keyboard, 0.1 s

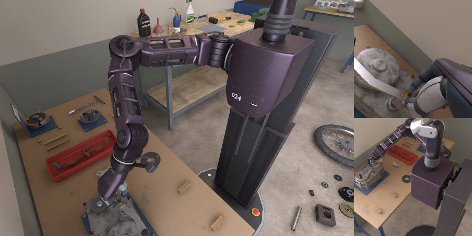R -169 523 238, 4 100 -3, -71 0 -70, 2, tips 13 28 104, 13 49 105, 6 37 57, -8 34 51, -17 33 47. Base. Camera 1490, -1 66 75, 100 1 0

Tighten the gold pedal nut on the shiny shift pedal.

> e12 x2 middle 0 0 -1 ring 0 0 -1
